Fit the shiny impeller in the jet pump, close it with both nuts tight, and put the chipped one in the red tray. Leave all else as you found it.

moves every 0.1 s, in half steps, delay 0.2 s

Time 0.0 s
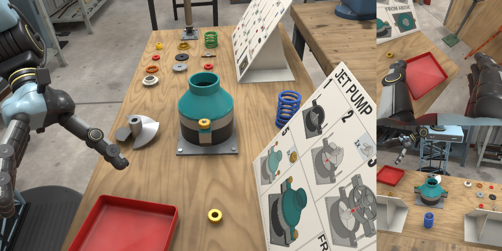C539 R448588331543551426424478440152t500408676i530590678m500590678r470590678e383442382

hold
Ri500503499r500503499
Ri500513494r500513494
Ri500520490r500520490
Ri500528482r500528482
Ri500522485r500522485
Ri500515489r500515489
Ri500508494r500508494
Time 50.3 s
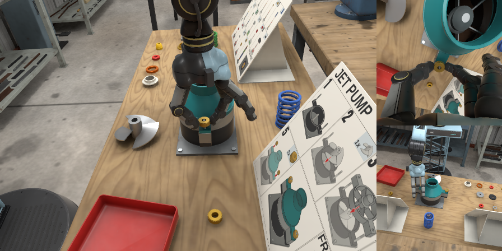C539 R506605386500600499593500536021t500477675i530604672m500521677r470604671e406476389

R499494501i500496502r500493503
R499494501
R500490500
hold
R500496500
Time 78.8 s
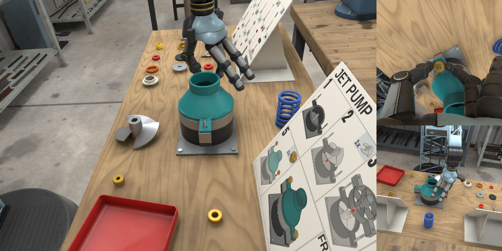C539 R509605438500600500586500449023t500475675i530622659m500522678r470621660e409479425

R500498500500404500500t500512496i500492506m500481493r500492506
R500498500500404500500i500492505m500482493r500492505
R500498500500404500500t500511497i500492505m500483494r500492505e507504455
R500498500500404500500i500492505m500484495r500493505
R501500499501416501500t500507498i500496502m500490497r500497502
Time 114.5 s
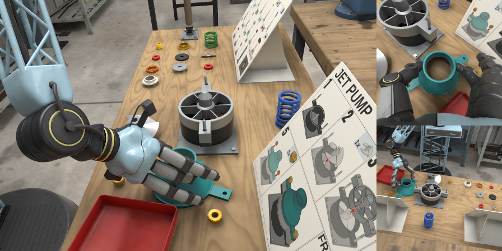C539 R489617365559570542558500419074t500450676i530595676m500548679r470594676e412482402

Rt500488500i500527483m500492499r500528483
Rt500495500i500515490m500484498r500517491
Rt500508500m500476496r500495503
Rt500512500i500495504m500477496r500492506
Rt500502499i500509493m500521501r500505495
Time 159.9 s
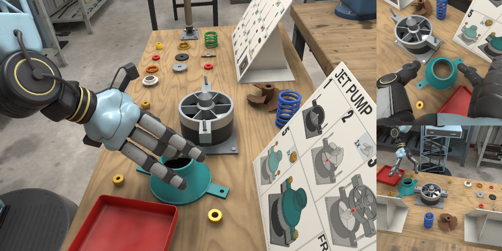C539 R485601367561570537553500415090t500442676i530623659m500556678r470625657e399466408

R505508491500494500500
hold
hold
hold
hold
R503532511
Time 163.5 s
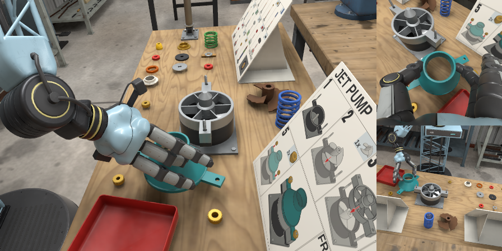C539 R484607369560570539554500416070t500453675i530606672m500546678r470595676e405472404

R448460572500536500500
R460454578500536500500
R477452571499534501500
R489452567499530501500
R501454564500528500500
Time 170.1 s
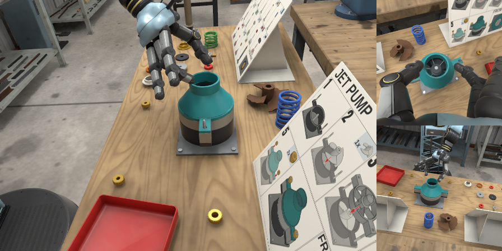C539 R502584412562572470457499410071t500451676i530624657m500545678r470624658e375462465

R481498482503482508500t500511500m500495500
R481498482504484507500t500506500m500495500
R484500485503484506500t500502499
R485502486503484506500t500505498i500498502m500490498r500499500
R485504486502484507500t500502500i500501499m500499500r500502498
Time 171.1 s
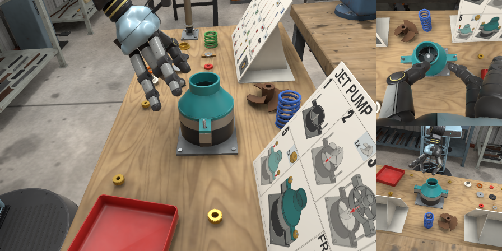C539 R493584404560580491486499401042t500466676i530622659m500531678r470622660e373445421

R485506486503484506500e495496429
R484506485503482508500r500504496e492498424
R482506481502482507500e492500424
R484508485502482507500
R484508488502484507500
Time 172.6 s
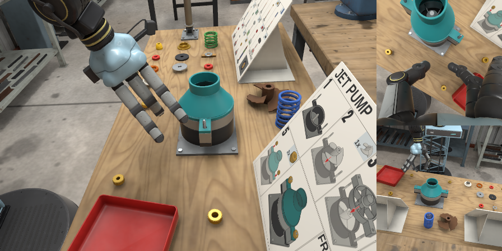C539 R476593388534592518547500412042t500466676i530622659m500531678r470622659e368449373

R469524471492466512500
R470524474492466512500
R471524475490466510500
R472526474490466510500
R471528475489464509500
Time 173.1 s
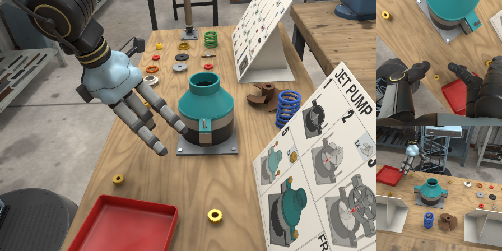C539 R467599381518596519573500432042t500466676i530622659m500531678r470622659e370453364

R471528475489464509500
R472528477487466507500
R472530477486466506500
R472532477486466506500
R474532478486466506500
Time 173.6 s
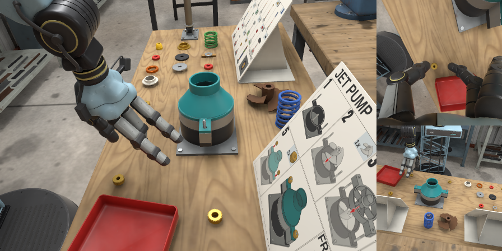C539 R460607374506599513591500459042t500466676i530622659m500531678r470622659e373456361

R475534480486466503500e514510500
R481538485487470502500
R486540489490476502500
R491530495493486502500
R494512497
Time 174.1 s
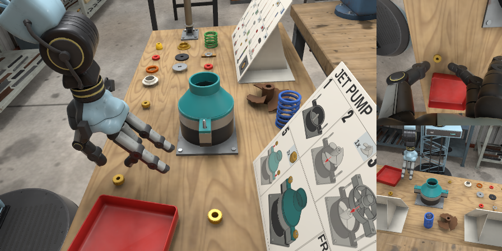C539 R453617368500600502599500488042t500466676i530622659m500531678r470622659e377459361

hold
R500500500
hold
hold
hold
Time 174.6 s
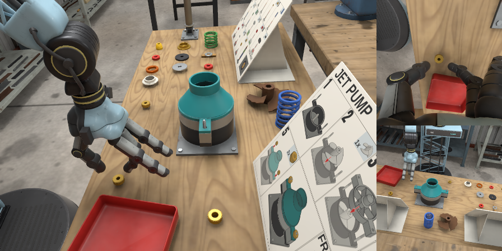C539 R452620368500600500600500492042t500466676i530622659m500531678r470622659e380461362

hold
hold
R500500503
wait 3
R499528501t500501500m500499500r500503497
R499554504
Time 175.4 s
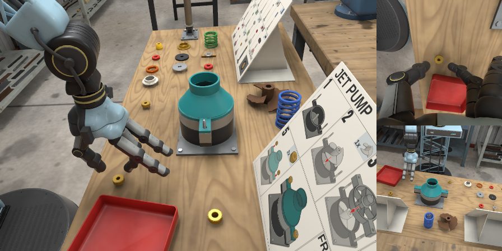C539 R453620368500600500600500492042t500466676i530622659m500531678r470622659e380461362

R502556504
R501536501
R499518501
R500508500r500503497
hold
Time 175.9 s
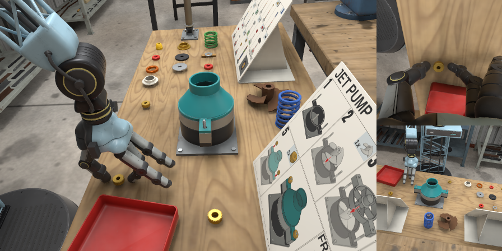C539 R453630369500600500600500492040t500467676i530622659m500530678r470621660e386466361

hold
R499502499t500503500i500503497m500497500r500504496
R497500497t500502500i500502498r500504496
Rt500506499i500499500m500490498r500502499
Rt500510497i500496503m500485495r500498502
R500498500t500511497i500493505m500485495r500494505
Rt500510498i500494505m500489497r500492506
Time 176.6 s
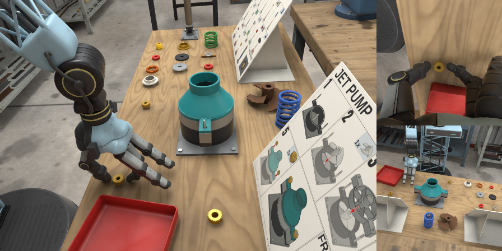C539 R452630368500600500600500492035t500469676i530621661m500527678r470620661e386466361

R500498500t500507499i500496503m500493499r500492506
Rt500503500i500498501m500497500r500493505
R500498500t500501500i500499500m500498500r500494504
R500492500m500497499r500496502
R500486500t500503500i500498501m500495499r500499501
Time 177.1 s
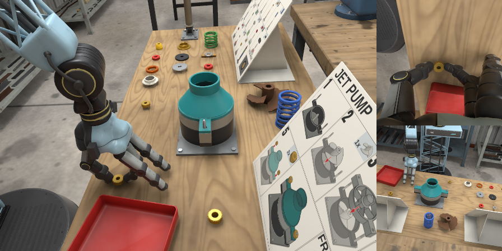C539 R452630368500600500600500492023t500475675i530609669m500521676r470611668e386466361

R500482500i500495503r500498501
R500478500
R500474500t500504499i500496502m500494499r500502499
R500476500i500497501
R500482500i500498501
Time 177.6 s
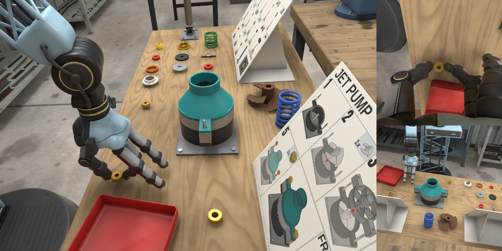C539 R452626368500600500600500492023t500474676i530605672m500521677r470604673e384464362

Rt500505498i500496502m500492497r500505497
R500498500t500504499m500494498
Rt500505499i500498501m500493498
hold
R501494501500498500500r500501499
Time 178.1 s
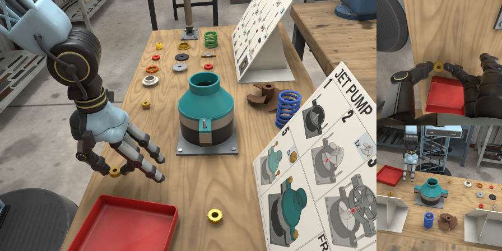C539 R452622368500600500600500492022t500475675i530600674m500520677r470609669e382462362

R513466504500492500500e484490493
R526436508500484500500
R540418513500478500500r500497502
R554416518500476500500t500505499i500498501m500491497r500495503
R567420522501474501500t500506498i500497501m500489496r500494503
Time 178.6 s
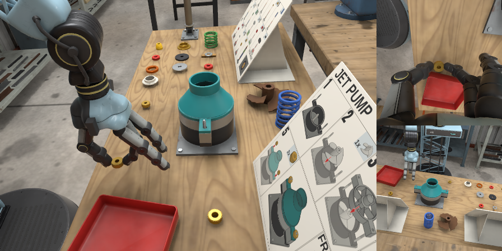C539 R456613369500600500600500500022t500475676i530600674m500521677r470610668e379460362

R574426523501474501500t500507498i500496502m500488496r500496502
R581434524500474500500t500508497m500488495r500495503
R586440529500474500500t500509497i500498501m500487495r500494503e530524501
R590448530500476500500e541534500
R594458528500476500500e551540504
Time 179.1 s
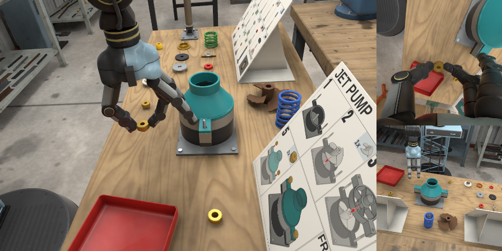C539 R475593376500600500597500524021t500475676i530596676m500520677r470603673e379459364

R599472532500474500500r500497501e561548508
R597490531499474499500r500496501e567556511
R579520525499480499500
R554542518500486497500
R527536509500492497500
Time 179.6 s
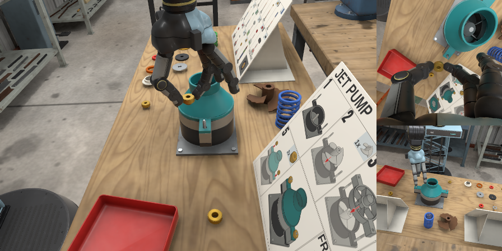C539 R500585384499600500589501546021t500475676i530595676m500520677r470595676e393471365

R510514504
R500500500
Rt500506498i500499500m500491497
Rt500503499i500501499m500495498r500502500
R500500500i500504498r500505498
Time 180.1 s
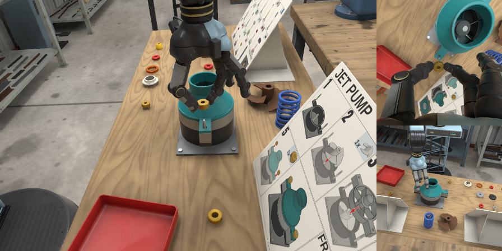C539 R506591386500600500586500550021t500475676i530595676m500520677r470594676e400478366

R500502500i500506497m500494498r500506498
R500516500500498500500t500504499i500505498m500493498
R500528500
R500532500
R500528500
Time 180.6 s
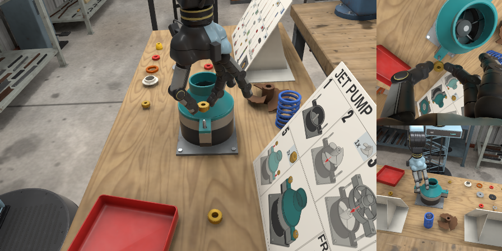C539 R506593386500600500586500551022t500475676i530600674m500520677r470601674e401479366

R499522501
R499516501
R499512501
R500510500
R500514500
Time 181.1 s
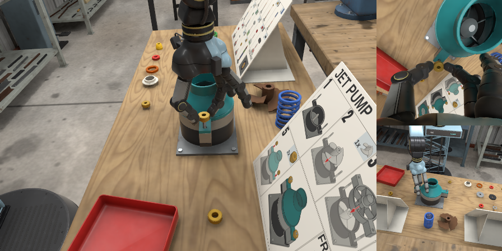C539 R506600386500600500586500551022t500475676i530601673m500520677r470601674e403481366

R500516500
R500518500
R500518500
hold
Rt500505498i500498501m500492497r500499500
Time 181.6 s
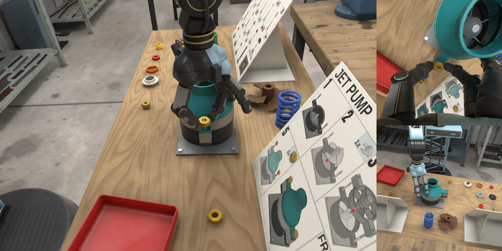C539 R506604386500600500586500551022t500475676i530601673m500520677r470601674e404483365

Rt500506498i500496502m500490497r500498501
Rt500508498i500495502m500489496r500497501
Rt500509497m500487495r500496502
R500504497500502500500t500510497i500495502m500485495
R500502497500510500500r500497501
R500502497500542500500e502496510
R500502497499574501500
R500502497499590501500
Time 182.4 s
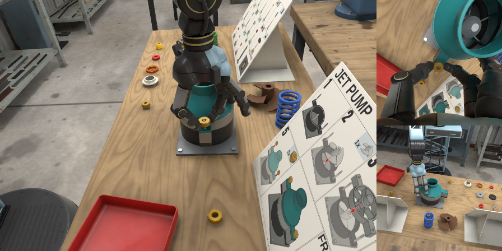C539 R506604386500600500589500545021t500475675i530596675m500519677r470595676e404483366

R501502499500594500500
R499502499500594500500e504488531
R499502499500596500500
R499502499500596500500
R499502499499598501500
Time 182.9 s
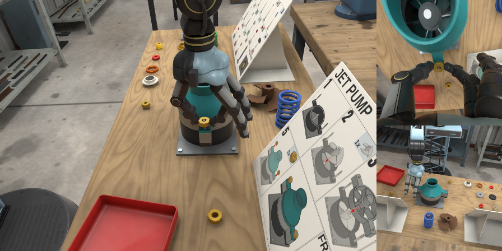C539 R506604386500600500593500464021t500476675i530595676m500520677r470595676e405480374

R499502499499590501500t500506498m500489496
R497502500500556500500t500502500m500497499
R497502500500512500500t500499500m500501500
R497502500500460500500e498506476
R497502500500422500500t500499500
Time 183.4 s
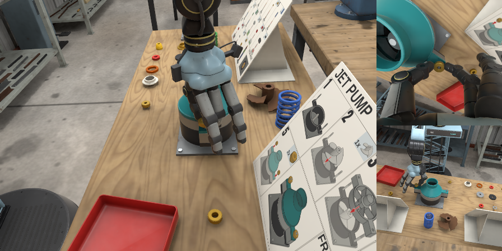C539 R506604386500600500549500413023t500475676i530595676m500521677r470595676e406477383

R499502499501406501500t500498500m500500499
R500500500501402501500
R501500501500404500500
R500500500501406499500e496514461
R500500500500408500500m500500501
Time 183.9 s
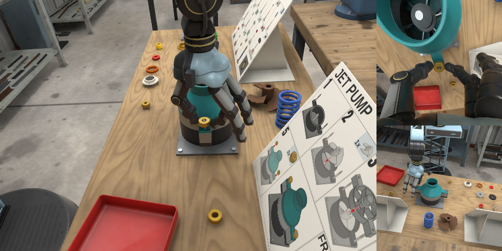C539 R506605386500600500595500469026t500473676i530595676m500523677r470595676e405479375

R499500499500408500500t500501500
R499498501500416500500t500502500i500530481m500502501r500530481e496516463
R500500500500448500500t500501500m500502501
R501502499500490500500t500504499i500522485m500495499r500522485
R501500501500538500500t500508498i500501499m500488497r500500499
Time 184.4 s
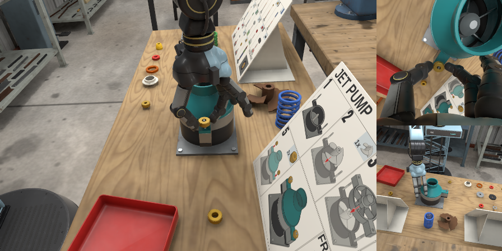C539 R506604386500600500588500548027t500474676i530610669m500523677r470609669e404483366

R499498501500576500500t500510497i500493506m500484495r500492506
R500498500500592500500i500492506m500487495r500492506
R500498500500594500500t500511497i500492506m500486495r500492506
R500498500500594500500t500510497i500492506r500492505e502488532
R500498500500594500500i500492505r500492505
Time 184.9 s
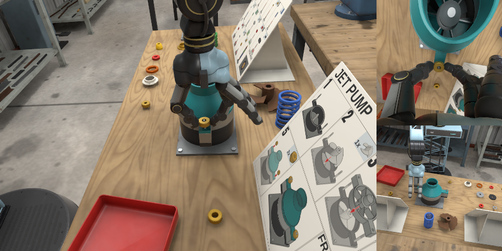C539 R506605386500600500600500498022t500475675i530615665m500520677r470614665e405481370

R500500500500594500500t500509497i500492505m500487496r500492505
R499498501500596500500i500495503m500488496r500492505
R499498501500588500500t500506498m500492497r500495503
R500498500499554501500t500501500i500502499m500497499r500502499e502496518
R501498501499512501500t500499500i500503498m500499500r500505497
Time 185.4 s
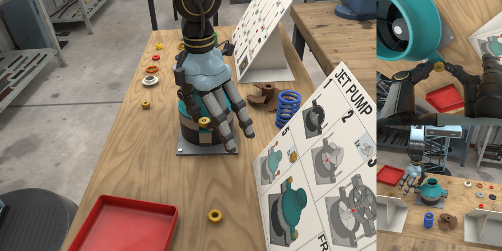C539 R506605386500600501561500421021t500476675i530605672m500521677r470603672e406478380

R500500500500460500500m500499500
R499500501501420499500t500499500m500500499r500503498
R499500501500404500500t500499500m500500499
R499500499500404500500t500498500m500500499
R500500500500404500500e496514458
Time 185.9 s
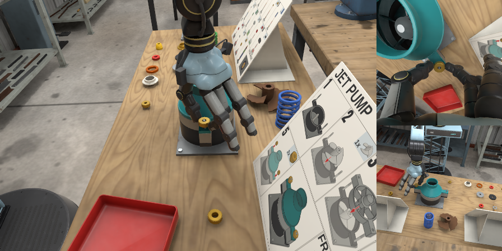C539 R506605386500600500578500437025t500475676i530608670m500523678r470607670e406478379

R499500499500406500500
R501500499500408500500
R501500501501408501500i500502499m500501500r500502499
R500500500501418501500t500502500i500516487m500500501r500517487
R499502499501450499500t500501500i500516488e498512473
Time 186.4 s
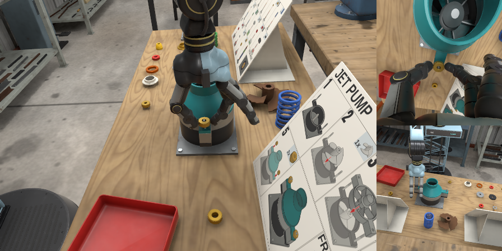C539 R506604386500600499598500521027t500473676i530608670m500523677r470607670e405482370

R499500501500488500500t500504499i500510492m500495499r500511492
R500500500500538500500t500508498i500496503m500489497r500497503
R501500501500576500500t500511497m500484495r500492506
R500498500500592500500i500492506m500487496r500492506
R500500500500592500500t500511496i500492506m500487495r500492506e504486534
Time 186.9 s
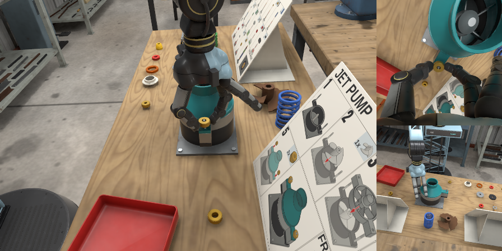C539 R506605386500600500595500532022t500475676i530619661m500520677r470620661e404483366

R500500500500592500500t500510497i500492505m500488496r500492505
R500498500500594500500t500509497i500492505m500489496r500492505
R499498501499596501500t500508498i500492505m500490497r500492505e503488538
R499500501499598501500i500492505r500492505
R500498500500588500500t500505499i500495503m500493498r500495503
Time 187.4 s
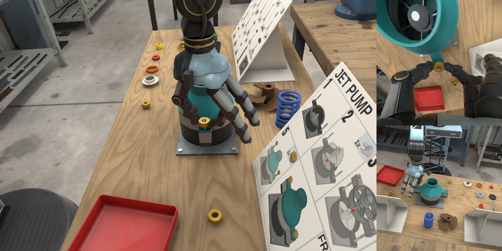C539 R506605386500600500585500448021t500476675i530608669m500520677r470607669e405479376

R500498500499554499500t500501499i500502499m500497499r500501499
R500500500499520499500t500499500i500505497m500499500r500505497
R500500500500504500500m500500499
Rt500499500i500503498m500500499
Rt500499500m500501500
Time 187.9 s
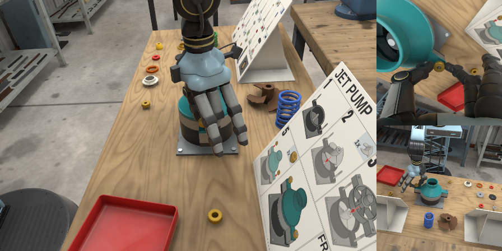C539 R506605386500600500547500412024t500475676i530606671m500522678r470605671e406477383

Rt500498500m500501500
R500500500500490500500
R500500500500456500500t500499500
R500500500500422500500e496508463
R500500500500406500500
R500500500500402500500
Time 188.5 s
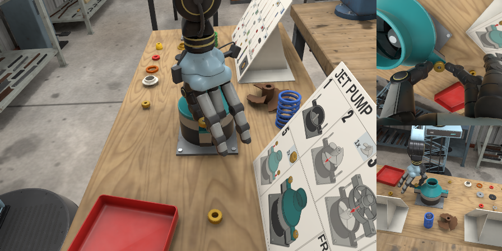C539 R506605386500600500559500419027t500473676i530608670m500524678r470607670e406478382

R499498501500404500500i500508495m500501500r500508494
R499500501500408500500i500512492r500513491
R500500500501408501500t500499500i500513490m500502500r500513491e496518458
R500500500501408501500i500509492r500509493
R500500497500416500500t500502500i500507494m500499500r500507494
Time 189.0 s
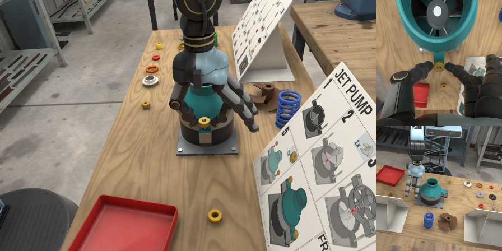C539 R506605386500600499600500495028t500473676i530614666m500524678r470613666e405480372

R500500500500448500500t500501500m500499500r500504496
R500500503500490500500t500505498i500500501m500493498r500501500
R500500500500540500500t500501500i500499500m500500501r500501499
R500500500500576500500m500500501e501488525
R501498501500590500500t500505499i500499500m500493498r500498502
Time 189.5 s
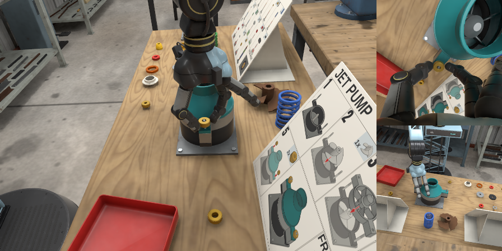C539 R506605386500600500587500549026t500474676i530625657m500523677r470624657e404484365

R500500500500592500500t500511496i500498501m500484494r500493506
R500500500500594500500t500514495i500496503m500480492
R499498501500596500500i500495504m500483493r500492506e502486532
R500498500500596500500t500513496i500496503m500482493r500492506
R500498500500596500500i500497502r500492506
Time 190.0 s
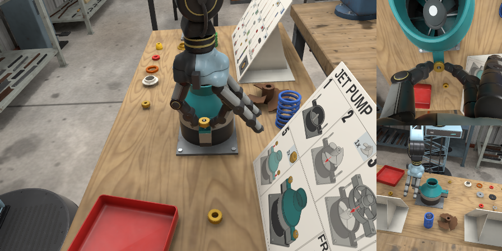C539 R506605386500600500596500472021t500476675i530614666m500520677r470619662e405480374

R499498501499586501500t500509497i500499501m500488496r500496503
R499498501499554501500t500502499i500501499m500496499r500502498
R500498500499512499500t500499500m500499500r500505496
R500498500499460499500m500500499e495504479
R500498500500420500500t500499500r500503498
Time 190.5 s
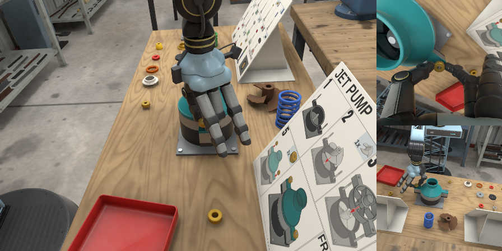C539 R506605386499600500549501413022t500477675i530610669m500521677r470611668e406478383

R500500500501404501500t500499500m500500499
R500500500501404501500
R500500500501406499500
R500500500501406499500m500499500
R500500500500406500500e497516459
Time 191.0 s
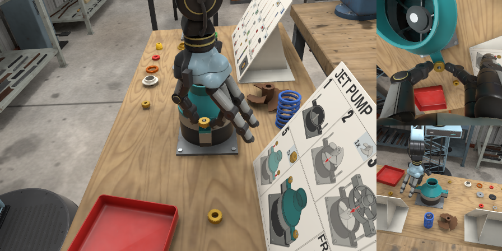C539 R506605386499600500592500460025t500474675i530607671m500523677r470616664e405480375

R500500500500408500500
R500500500500418500500t500499500i500518486m500501501r500509493
R500500500500448500500
R500500500500488500500t500505498i500514489m500493498r500504497
R500500500500538500500t500511497i500501499m500484495r500496503
